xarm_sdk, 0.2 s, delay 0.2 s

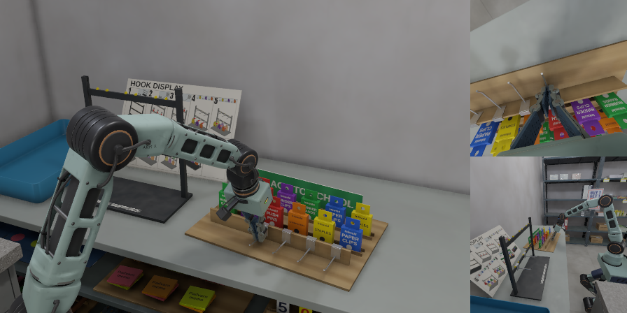R 569 -182 40, 37 -2 -93, 7 100 0, 3. Base. Camera -437 -622 780, 81 41 -43, 45 -89 -1
arm.set_servo_cartesian([568.7, -182.0, 40.1, 179.8, 22.0, 175.8])
arm.set_gripper_position(15)
base.move(0.0, 0.0, 0.0)

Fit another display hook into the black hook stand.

arm.set_servo_cartesian([568.8, -178.5, 69.1, 179.8, 22.1, 175.8])
arm.set_gripper_position(0)
base.move(0.0, -0.2, 0.0)
